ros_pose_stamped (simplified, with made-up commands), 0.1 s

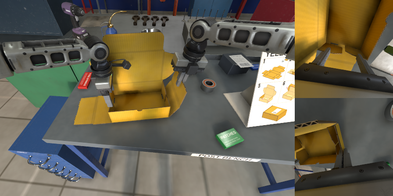R 519 -131 128, -1 15 -99, 11 -98 -15, 2. L 489 153 84, 0 0 -100, -99 -12 0, 82. Base. Head 0 49. Camera 116 -1 497, 66 0 -75, 0 -100 0
right_pose: {position: {x: 0.5186, y: -0.1314, z: 0.1279}, orientation: {x: -0.995, y: -0.056, z: 0.002, w: 0.077}}
right_gripper: {position: 0.0022}
left_pose: {position: {x: 0.4892, y: 0.1526, z: 0.0837}, orientation: {x: 0.747, y: -0.665, z: 0.000, w: 0.000}}
left_gripper: {position: 0.0819}
base: {forward: 0.0000, left: 0.0000, turn_left: 0.000}
head: {pan: 0.001, tilt: 0.855}

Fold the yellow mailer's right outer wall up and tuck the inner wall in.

right_pose: {position: {x: 0.5228, y: -0.1538, z: 0.1156}, orientation: {x: -0.989, y: -0.051, z: 0.007, w: 0.138}}
right_gripper: {position: 0.0005}
left_pose: {position: {x: 0.4873, y: 0.1540, z: 0.0689}, orientation: {x: 0.745, y: -0.666, z: -0.005, w: 0.005}}
left_gripper: {position: 0.0831}
base: {forward: 0.0000, left: 0.0001, turn_left: 0.000}
